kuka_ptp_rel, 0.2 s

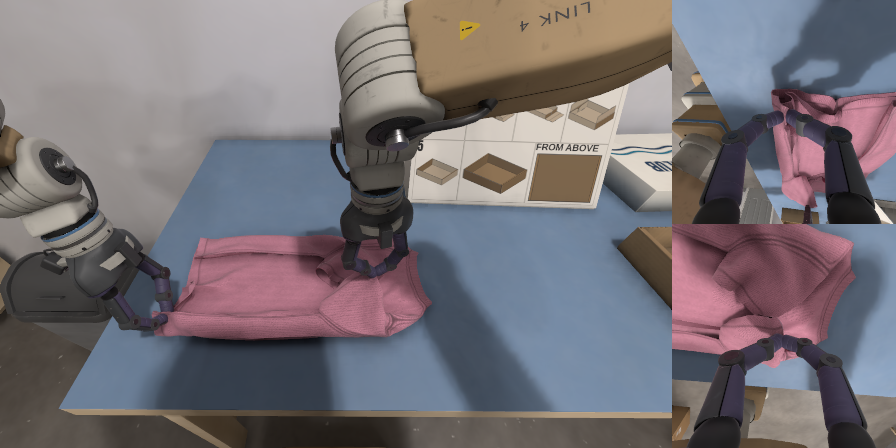R joints 129 -8 -118 89 -64 35 -97, 383 -60 876, 2 -10 -99, 20 -97 10, 0, tips 0 -7 144, 0 3 143. L joints 118 50 -111 119 -70 24 -19, 329 261 841, -12 -24 -96, 99 -1 -12, 0, tips 0 9 144, 0 -7 144. Torso joints 374. Base. Head 0 45. Camera 117 2 1244, 70 0 -71, 0 -100 0

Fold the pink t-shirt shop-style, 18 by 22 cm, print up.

R: PTP_REL {A1 0.23, A2 -0.63, A3 -1.80, A4 -3.26, A5 0.15, A6 1.83, A7 -3.57}
L: PTP_REL {A1 -0.60, A2 -3.13, A3 -0.75, A4 -6.84, A5 -1.43, A6 4.43, A7 -3.70}
